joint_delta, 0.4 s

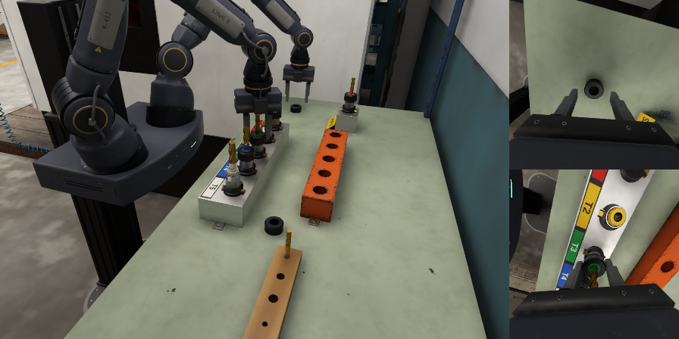R joints -50 39 -21 102 -5 52 -83, 402 0 968, 0 -1 -100, 88 47 0, 41. L joints 30 27 -7 94 -18 48 73, 405 478 902, -1 0 -100, 99 14 -1, 61. Torso joints 529. Base. Camera 648 -771 1369, -26 81 -53, 95 32 1

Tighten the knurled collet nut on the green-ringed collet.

R401534358502621497934490 B500500500
